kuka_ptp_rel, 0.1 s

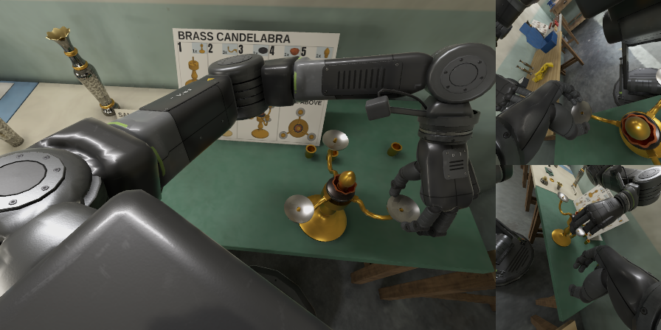R joints 106 79 -105 120 117 -60 -45, 353 -258 222, 0 0 -100, 21 98 0, 34, tips 14 23 124, 24 71 125, 7 71 125, -10 40 66, -21 39 59. L joints 74 9 -69 89 103 -88 -58, 348 -83 205, 0 0 -100, 72 69 0, 45, tips 16 -16 124, 24 -76 125, 7 -77 125, -10 -43 56, -22 -41 51. Torso joints 295. Base. Head 35 57. Camera 68 38 610, 42 32 -85, 58 -82 -2

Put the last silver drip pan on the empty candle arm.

L: PTP_REL {A1 -0.19, A2 0.03, A3 -0.11, A4 0.00, A5 -0.15, A6 0.12, A7 -0.12}
L: GRIP(30.1)
